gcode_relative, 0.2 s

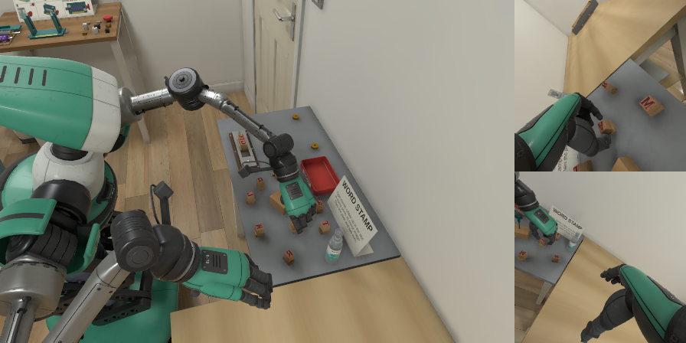R 491 -359 226, 0 0 -100, 100 0 0, 96, tips 15 -12 123, 21 106 124, 4 106 125, -13 107 122, -28 104 102. L 665 -108 35, 16 3 -99, -21 98 -1, 19, tips 15 -23 124, 15 -71 125, 6 -43 74, -10 -40 66, -22 -39 59. Camera 520 -605 765, 6 69 -72, 99 -10 -1

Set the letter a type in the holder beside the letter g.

T1 G91 G1 X-0.1 Y0.0 Z0.0
T2 G91 G1 X-0.4 Y-0.1 Z-3.5 A0.0 B0.0 C0.0 S19.1
